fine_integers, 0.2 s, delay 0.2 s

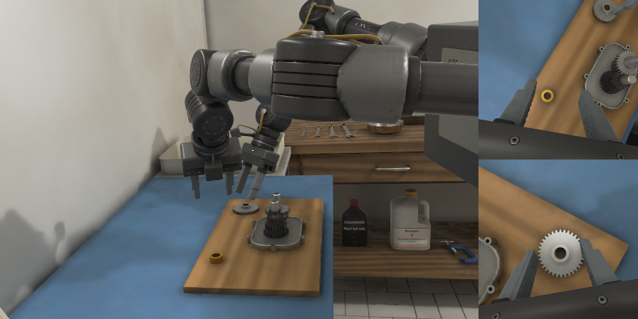R 496 -414 67, 44 22 -87, 45 -89 0, 54. L 578 -156 174, 3 -50 -86, -100 -7 0, 54. Camera 572 786 511, -5 -96 -28, -99 8 -8
49608,-41351,6653,-28550,-6755,-7452,5409,57836,-15557,17355,19999,-18585,5346,5409

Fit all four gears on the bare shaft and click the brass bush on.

49601,-41353,6671,-28547,-6754,-7454,5409,58526,-15028,17236,20026,-18592,5362,5409
